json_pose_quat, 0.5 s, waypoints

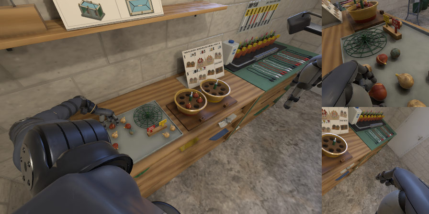R 553 -27 462, 0 0 -100, 100 0 0, 96, tips 15 -12 123, 21 106 124, 4 106 125, -13 107 122, -28 104 102. L 235 592 27, -14 -39 -91, -94 34 0, 30, tips 15 -16 124, 15 -78 126, 6 -44 74, -10 -41 66, -21 -39 60. Base. Head 43 47. Camera 108 54 697, 49 46 -73, 68 -73 0
{"right": {"position": [0.553, -0.027, 0.462], "rotation": [0.000, 0.707, 0.707, 0.000], "gripper": 0.096, "thumb": [0.015, -0.012, 0.123], "index": [0.021, 0.106, 0.124], "middle": [0.004, 0.106, 0.125], "ring": [-0.013, 0.107, 0.122], "little": [-0.028, 0.104, 0.102]}, "left": {"position": [0.235, 0.592, 0.027], "rotation": [0.174, 0.561, -0.800, 0.123], "gripper": 0.030, "thumb": [0.015, -0.016, 0.124], "index": [0.015, -0.078, 0.126], "middle": [0.006, -0.044, 0.074], "ring": [-0.010, -0.041, 0.066], "little": [-0.021, -0.039, 0.060]}, "base": [0.000, 0.000, 0.000], "head": [0.753, 0.826]}

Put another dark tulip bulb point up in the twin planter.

{"left": {"position": [0.235, 0.593, 0.027], "gripper": 0.016, "thumb": [0.015, -0.024, 0.124], "index": [0.015, -0.067, 0.126], "ring": [-0.010, -0.040, 0.065], "little": [-0.021, -0.040, 0.060]}}
